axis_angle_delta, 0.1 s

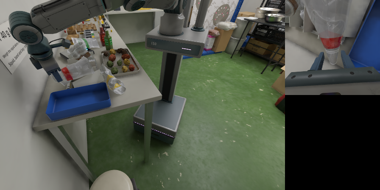R 654 -340 924, -23 -31 -92, 36 85 -38, 48. Base. Camera 938 211 1236, -68 -31 -66, -42 91 0

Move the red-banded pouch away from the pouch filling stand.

position: -0.3 -0.4 -1.2; rotation: -0.32 -0.94 0.16 0.1
base: 0.0 0.0 0.0
